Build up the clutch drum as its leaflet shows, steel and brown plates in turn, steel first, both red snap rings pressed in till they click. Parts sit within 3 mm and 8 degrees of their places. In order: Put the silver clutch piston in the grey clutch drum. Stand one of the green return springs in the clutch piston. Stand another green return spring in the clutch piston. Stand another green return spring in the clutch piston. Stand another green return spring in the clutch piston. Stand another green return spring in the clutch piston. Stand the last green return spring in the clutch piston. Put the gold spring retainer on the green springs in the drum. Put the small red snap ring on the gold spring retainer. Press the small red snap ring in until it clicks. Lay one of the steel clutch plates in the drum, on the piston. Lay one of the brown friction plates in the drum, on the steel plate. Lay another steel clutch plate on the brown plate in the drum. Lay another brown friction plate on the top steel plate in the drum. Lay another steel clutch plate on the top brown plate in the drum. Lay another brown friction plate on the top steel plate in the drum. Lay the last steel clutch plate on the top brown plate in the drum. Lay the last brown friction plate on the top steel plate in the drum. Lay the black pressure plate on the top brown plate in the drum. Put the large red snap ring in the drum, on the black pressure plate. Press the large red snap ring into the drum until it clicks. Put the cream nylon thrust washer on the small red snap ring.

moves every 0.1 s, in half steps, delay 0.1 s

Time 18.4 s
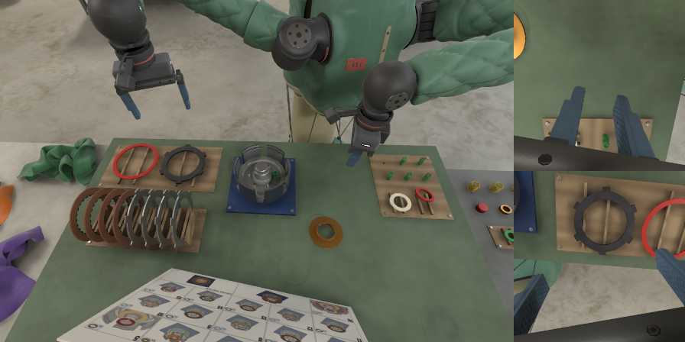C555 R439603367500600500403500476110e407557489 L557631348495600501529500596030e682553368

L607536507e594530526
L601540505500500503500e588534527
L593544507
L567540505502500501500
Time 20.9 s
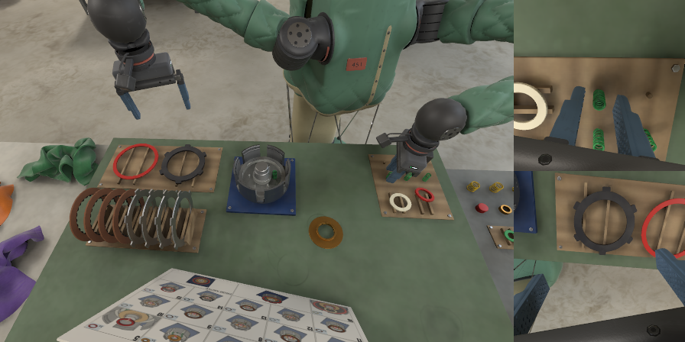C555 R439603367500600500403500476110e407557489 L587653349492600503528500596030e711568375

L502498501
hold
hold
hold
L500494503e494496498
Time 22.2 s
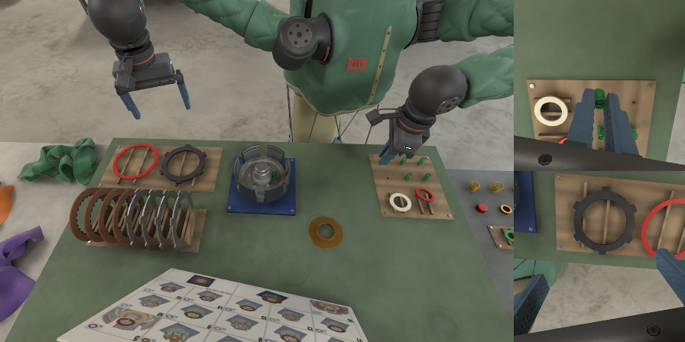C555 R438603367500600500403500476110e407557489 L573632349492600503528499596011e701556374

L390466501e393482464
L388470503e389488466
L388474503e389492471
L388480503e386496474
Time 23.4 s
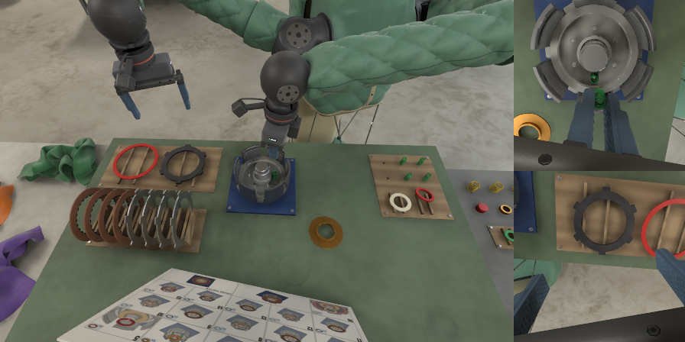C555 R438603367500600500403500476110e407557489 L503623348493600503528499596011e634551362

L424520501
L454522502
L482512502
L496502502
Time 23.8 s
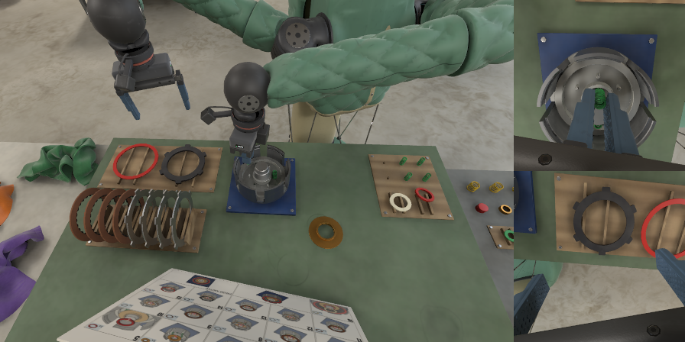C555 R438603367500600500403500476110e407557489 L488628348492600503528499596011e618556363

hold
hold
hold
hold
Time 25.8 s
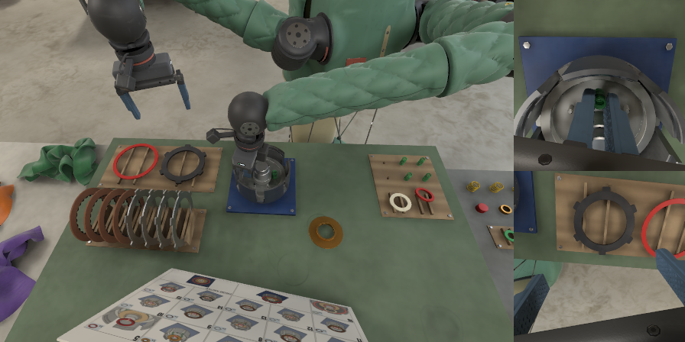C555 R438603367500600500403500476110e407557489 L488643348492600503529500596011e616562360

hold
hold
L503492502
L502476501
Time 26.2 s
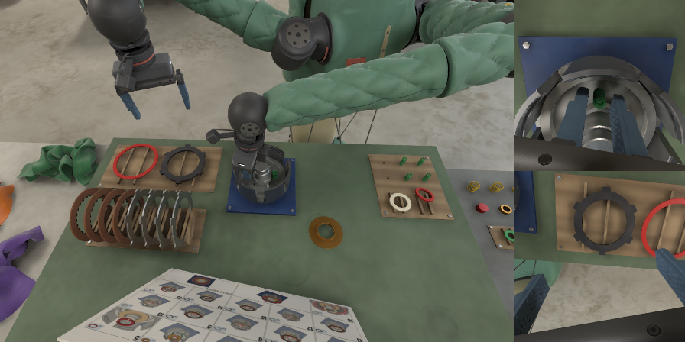C555 R438603367500600500403500476110e407557489 L488643348492600503529500596023e616562360

L503456502
L508428503
L518408505
L548414509500504500500
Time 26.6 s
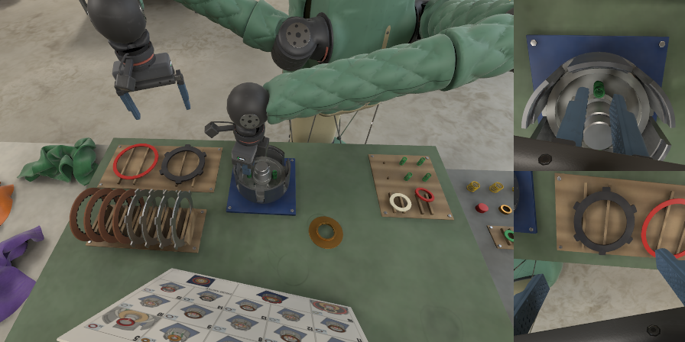C555 R438603367500600500403500476110e407557489 L489635348492600503528500596023e618559361

L578432513498510499507
L603456513498516499500e588478500
L611476516498520499500e593486499
L613492516498522499500
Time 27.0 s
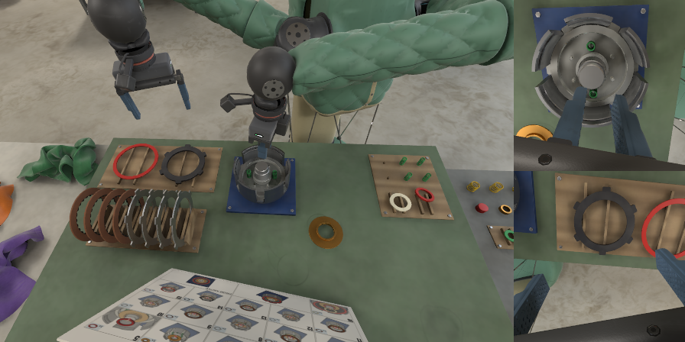C555 R439603367500600500403500476110e407557489 L502621350492600502534501594030e632551363

L613498516497524498500
L615506517498524496500
L614510519500524497500
L615514517500524497500e597518504
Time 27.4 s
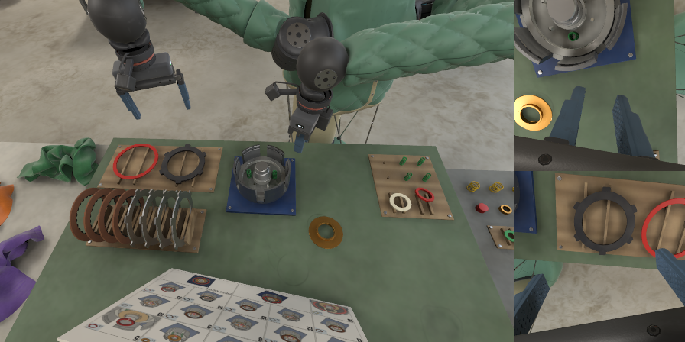C555 R439603367500600500403500476110e407557489 L525621352494600501549502587030e654551363

L612516515500524497500e592518508
L613520516498524496500e594520512
L614524519498524496500e596528513
L612526517500526497500e593530516
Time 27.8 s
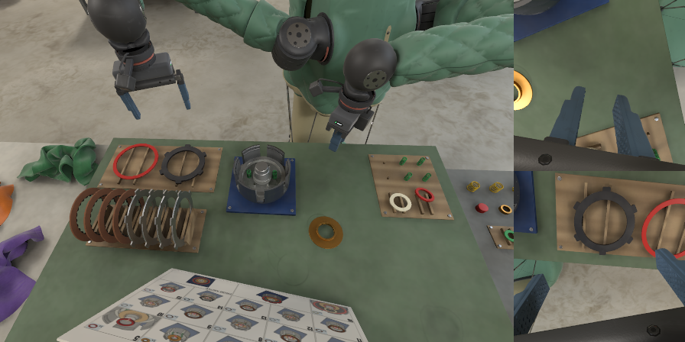C555 R439603367500600500403500476110e407557489 L548625355495600501563502578030e676554365

L611526516500524497500e594532519
L609530515500524497500e593532524
L608532517500524497500
L609536515500524497500
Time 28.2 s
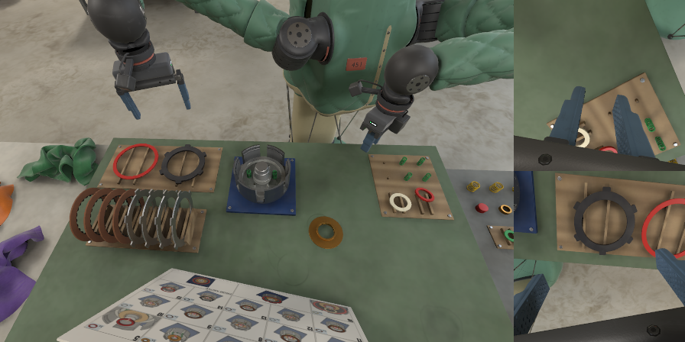C555 R439603367500600500403500476110e407557489 L570631358497600501576502566030e697559370

L606538516498524496500
L599542516498524496500e578536535
L590544514500522497500e572534536
L566540510500516497500
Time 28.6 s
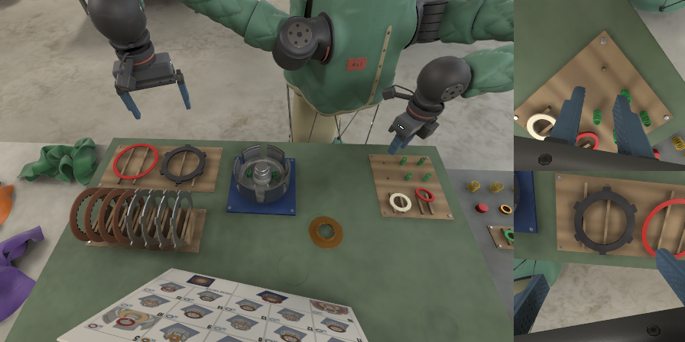C555 R439603367500600500403500476110e407557489 L592639361499600500586501551030e716567378

L539532508501510498500
L517518504501506498500
hold
hold
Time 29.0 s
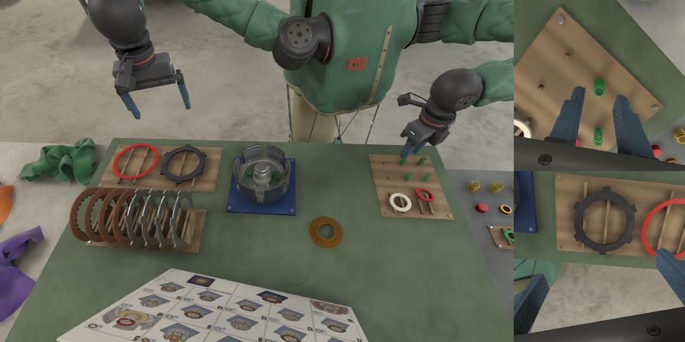C555 R438603367500600500403500476110e407557489 L601646362500600501590500543030e724573382

hold
hold
hold
L500514503
L500530503
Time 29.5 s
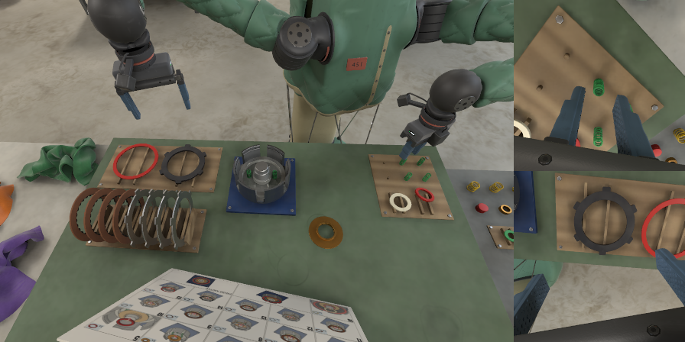C555 R439603367500600500403500476110e407557489 L601646362500600501590500543030e724572382

L500532503
L500522503
L500510503
hold
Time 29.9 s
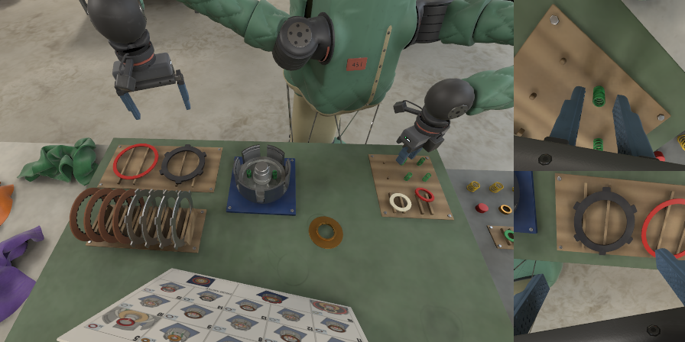C555 R439603367500600500403500476110e407557489 L601652362500600501590500543030e724576380

hold
L503498502498500499470
hold
L500498503
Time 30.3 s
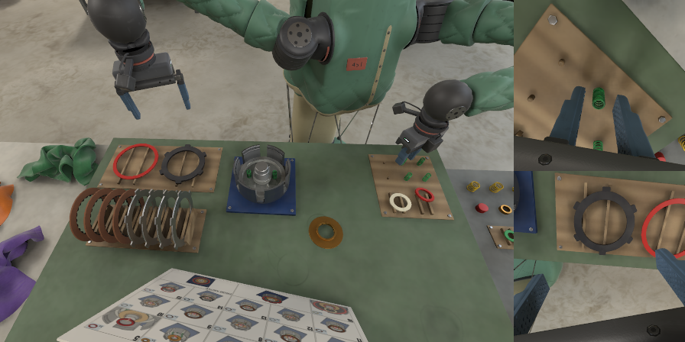C555 R439603367500600500403500476110e407557489 L601653362501600500590500543022e724576380

hold
hold
hold
L502488501
L502468501
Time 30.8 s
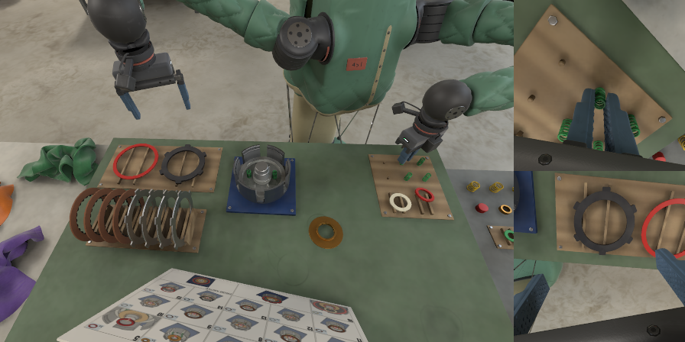C555 R439603367500600500403500476110e407557489 L601653362501600500590499543011e724576380

L487448498e484472499
L457434492e457462482
L427432486e430462464
L408442482e411466453
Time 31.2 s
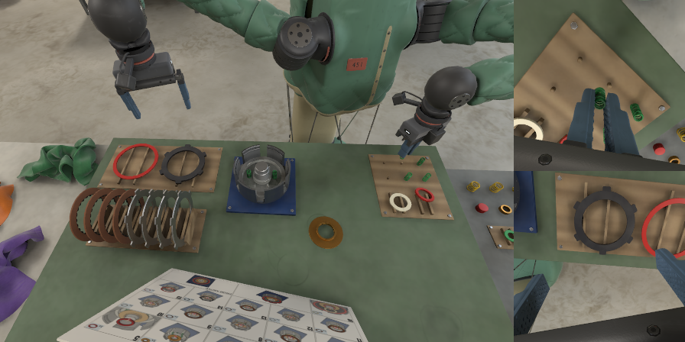C555 R439603367500600500403500476110e407557489 L595642361500600500590500543011e720571380

L400456479e401474450
L394462477e395478451
L394466477e394482455
L394468477e392484459
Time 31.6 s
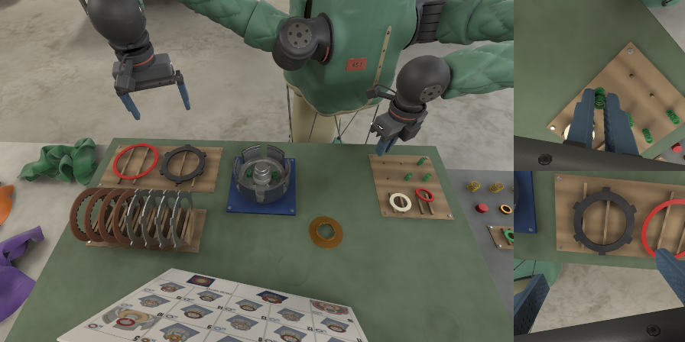C555 R438603367500600500403500476110e407557489 L575634356501600500590499543011e701564371

L393472479e391490460
L390474476e389494464
L391478475499500502500e385496469
L391480475e386498474
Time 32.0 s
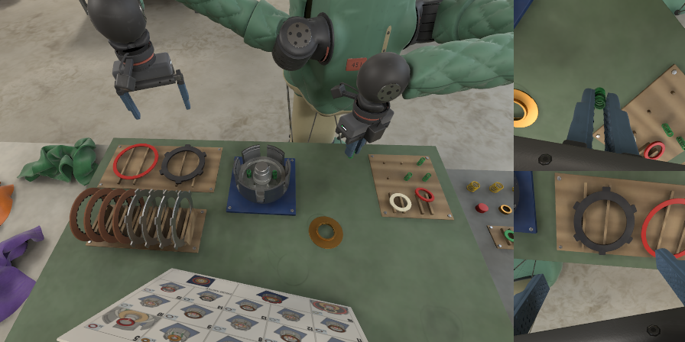C555 R438603367500600500403500476110e407557489 L552628351501600500590499543011e680561363

L391480478e387500477
L391482478e386504481
L390484476e381506485
L391490478e382510491
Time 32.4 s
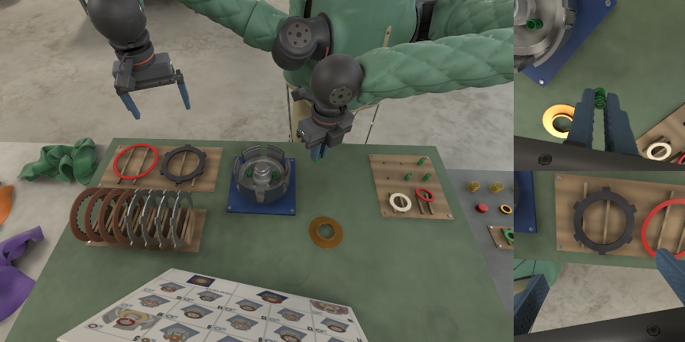C555 R438603367500600500403500476110e407557489 L529625346501600501590499543011e657559359

L392494476e383514494
L397500477e386520496
L416508480e403522498
L442516489
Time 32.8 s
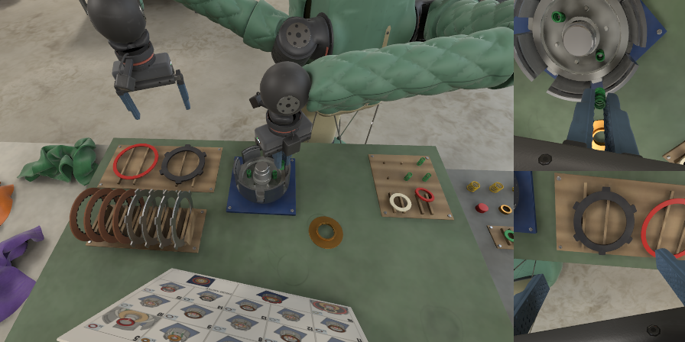C555 R438603367500600500403500476110e407557489 L507625340501600501590499543011e635561358

L470514494
L491504499
hold
L503498502
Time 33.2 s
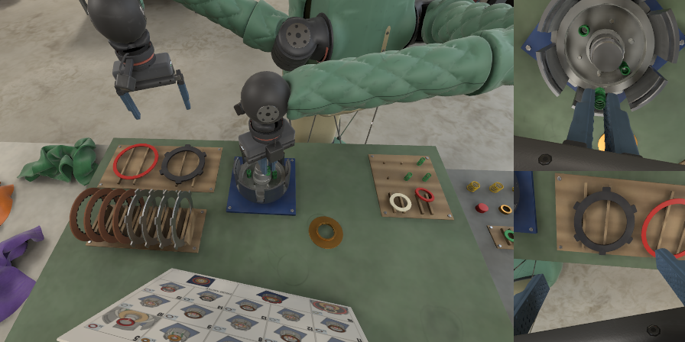C555 R439603367500600500403500476110e407557489 L501628339500600500590500543011e626563358

hold
L500504503
L500514503
L500526503
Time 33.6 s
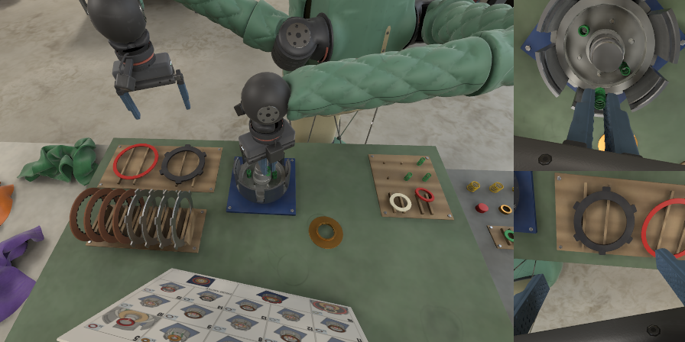C555 R438603367500600500403500476110e407557489 L501629339500600500590500543011e626564358

L500530503
L500534503
L502534501
L502532501
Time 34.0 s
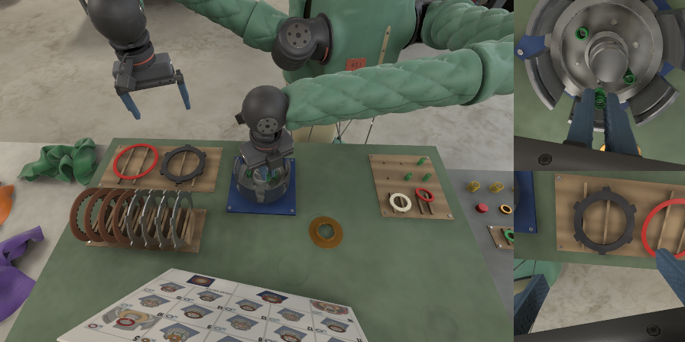C555 R438603367500600500403500476110e407557489 L501636339500600500590500543011e626567357

L503530502
L502528504
L500520503
L500512503
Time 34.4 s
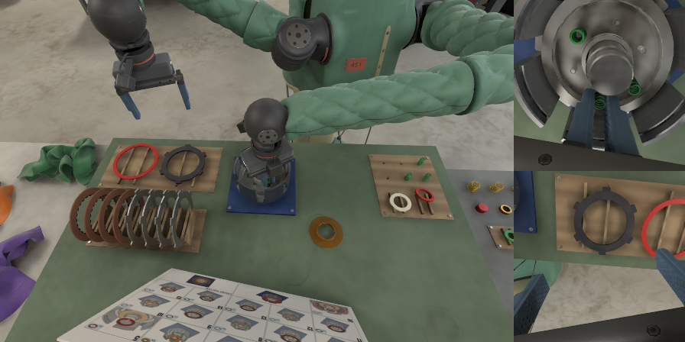C555 R439603367500600500403500476110e407557489 L501642339500600500590500543011e626570356

hold
L503498502500500500512
hold
hold
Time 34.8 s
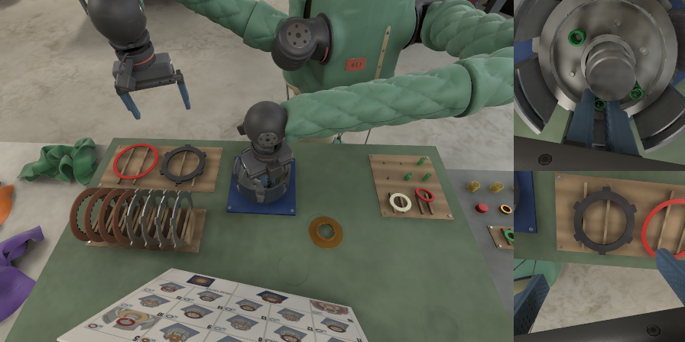C555 R438603367500600500403500476110e407557489 L501643339500600500590500543011e626571355

hold
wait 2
L500486503
L502466501
L512438504
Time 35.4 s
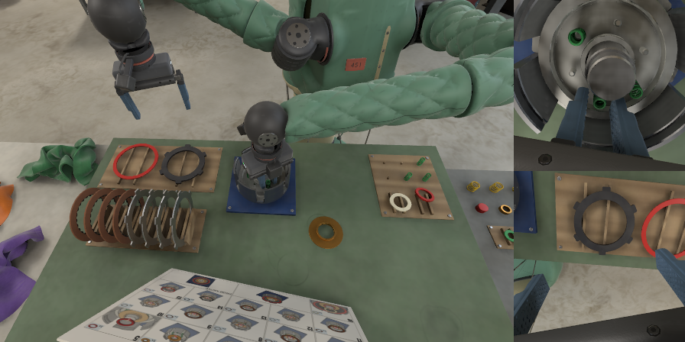C555 R438603367500600500403500476110e407557489 L501643339500600500590500543023e626571356

L531416505e522462510
L559414507500500500507e549458510
L585428511e573466507
L606452513e593480504
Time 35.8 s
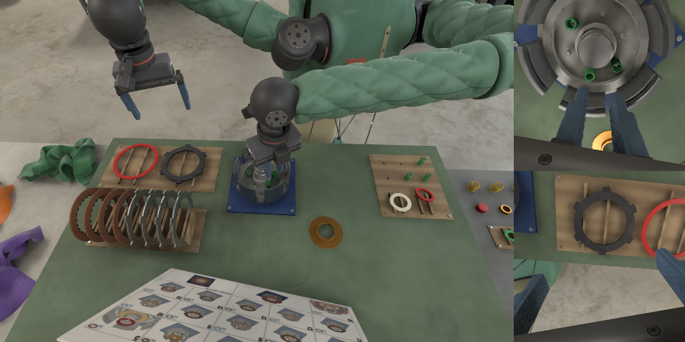C555 R438603367500600500403500476110e407557489 L507629340500600500590500543027e632563358

L615472514e600490504
L620488513e607496507
L617502514e604504509
L617508514e604510512
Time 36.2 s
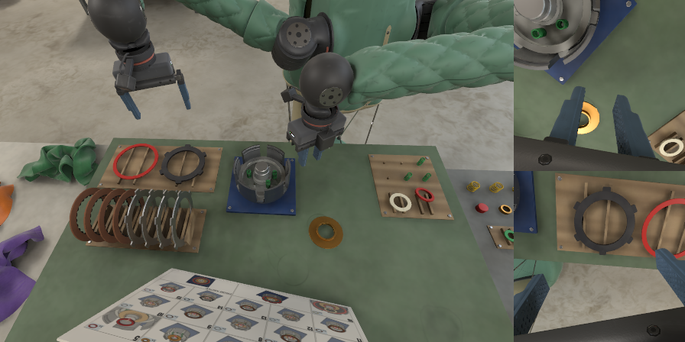C555 R439603367500600500403500476110e407557489 L529622342500600500590500543030e655559359

L620514513e607514514
L617520514e603518516
L617526514e603520521
L617530514e603528523
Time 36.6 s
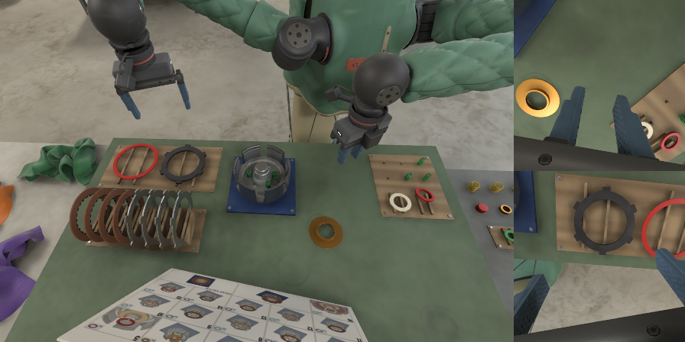C555 R439603367500600500403500476110e407557489 L553625344500600500590500543030e678560363

L613532513e598528527
L610536514e596530530
L607538514e594530534
L606544513e590534536
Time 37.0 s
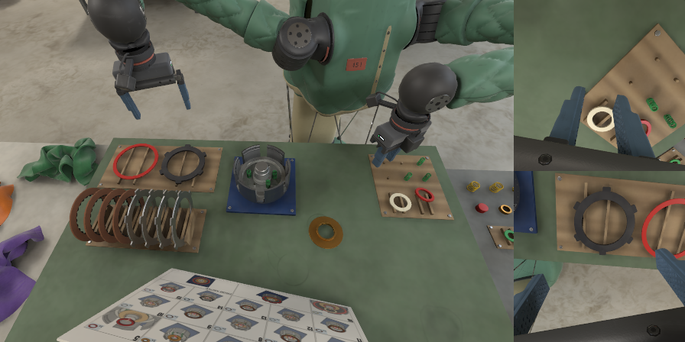C555 R439603367500600500403500476110e407557489 L576632346500600500590500543030e700565369

L602550511e582538536
L582548508e565538529
L556540507500500500500e543530518
L528528505
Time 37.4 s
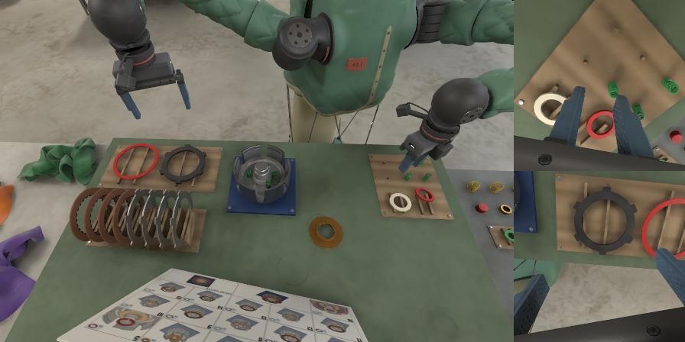C555 R439603367500600500403500476110e407557489 L596642348500600500590500543030e718572377

L510512502
hold
L500496503
hold
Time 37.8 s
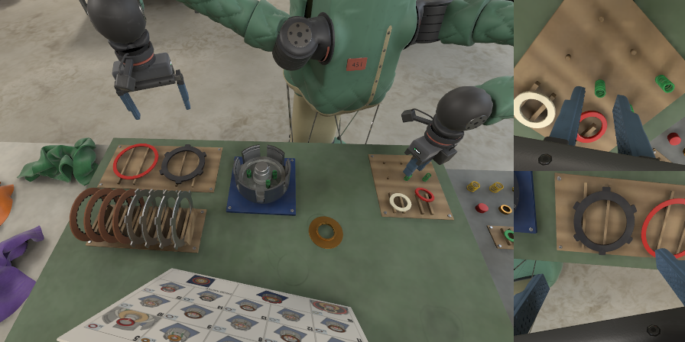C555 R438603367500600500403500476110e407557489 L600646348500600500590500543030e721574379

hold
L503512502
L503528502
L503532502
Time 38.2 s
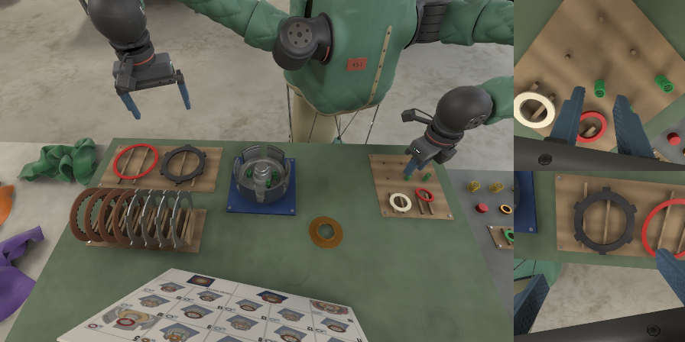C555 R439603367500600500403500476110e407557489 L600647349500600500590500543030e721575379

L502524504
L500512503
hold
hold
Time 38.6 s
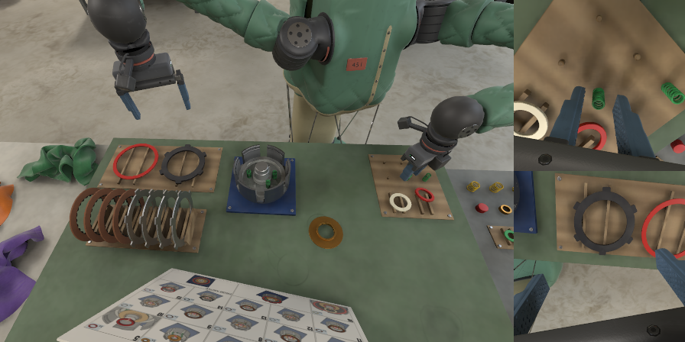C555 R439603367500600500403500476110e407557489 L600653349500600500590500543030e721578378

L502498504500500500470
hold
hold
hold
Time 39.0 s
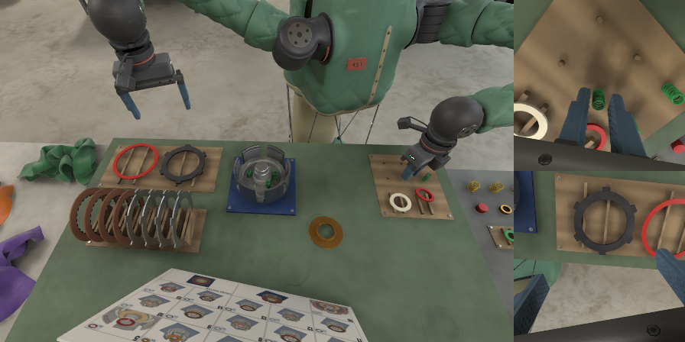C555 R439603367500600500403500476110e407557489 L600653349500600500590500543012e721578378

hold
hold
L502494501
L502476501
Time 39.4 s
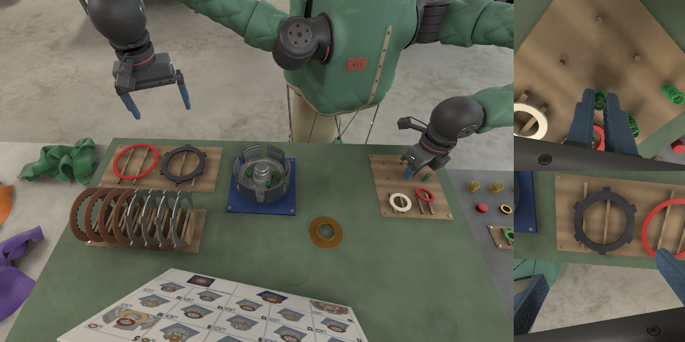C555 R439603367500600500403500476110e407557489 L600653349500600500590500543011e721578378

L496454502e492476501
L468436504e466464489
L435430506e439460472
L408438506e417462459
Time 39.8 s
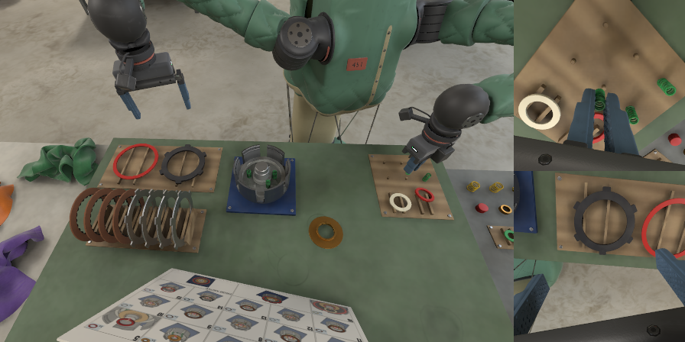C555 R439603367500600500403500476110e407557489 L596644349500600500590500543011e719574378

L394448509e401466453
L388460510e396472454
L387464509e392476456
L385468510e387480460
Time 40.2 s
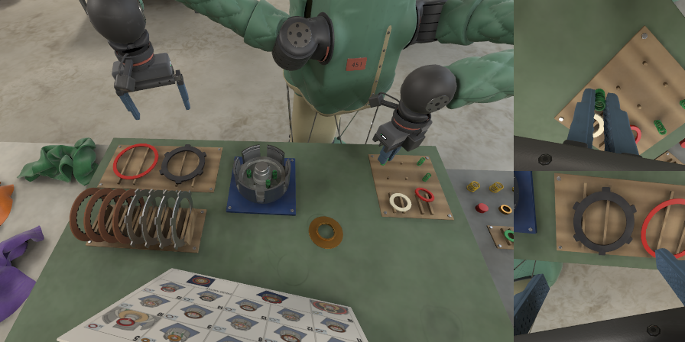C555 R438603367500600500403500476110e407557489 L574634350501600500590499543011e701566370

L385468510e384482463
L385472510e384486467
L384476509e383490472
L387480509e382494476
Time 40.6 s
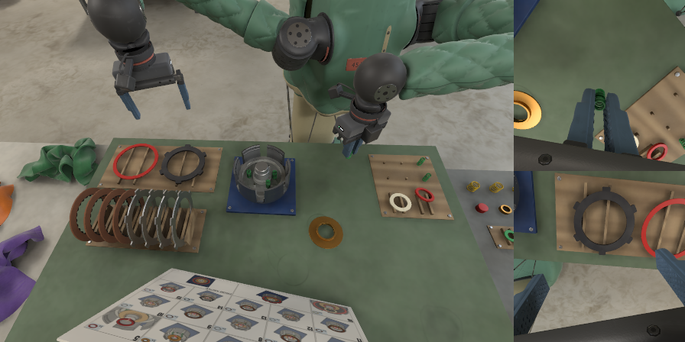C555 R438603367500600500403500476110e407557489 L551628352501600500590499543011e678561363

L385480510e382494481
L385480510e381496485
L384484509e378500490
L385490510e377506494
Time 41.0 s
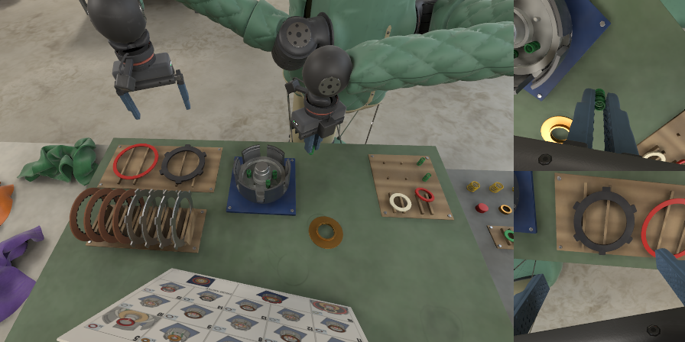C555 R438603367500600500403500476110e407557489 L527625353501600500590499543011e655558359

L383492511e376508499
L387498509e378512503
L394504509
L422514507
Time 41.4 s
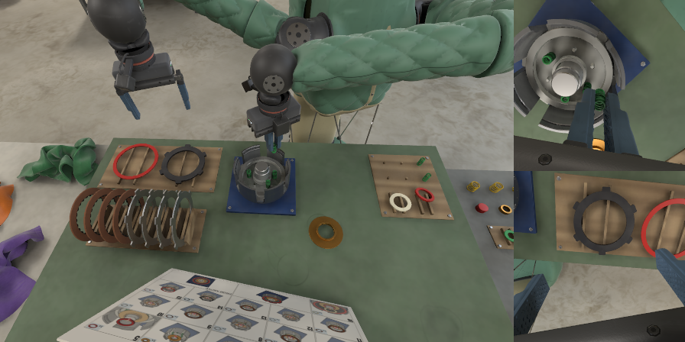C555 R438603367500600500403500476110e407557489 L502625355501600500590499543011e631558359

L452518506
L481512503
hold
hold
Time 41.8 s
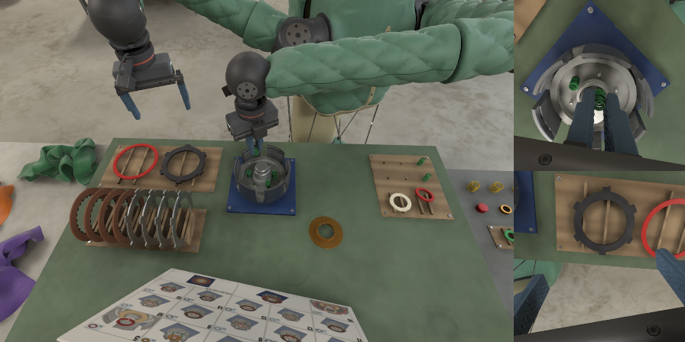C555 R439603367500600500403500476110e407557489 L493628355500600500590500543011e620561360

hold
hold
L498500503
L499512504
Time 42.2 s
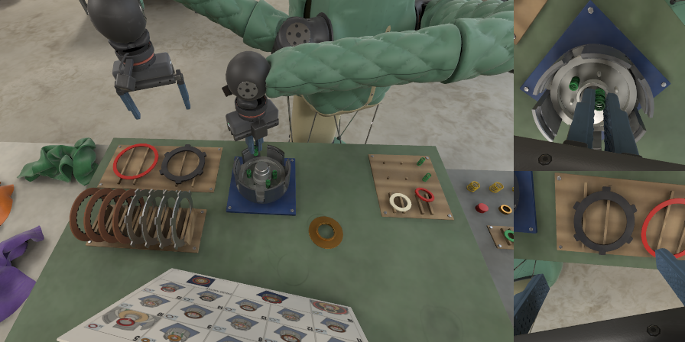C555 R438603367500600500403500476110e407557489 L493628355500600500590500543011e619561360

L500526503
L503536502
L502540504
L502542504
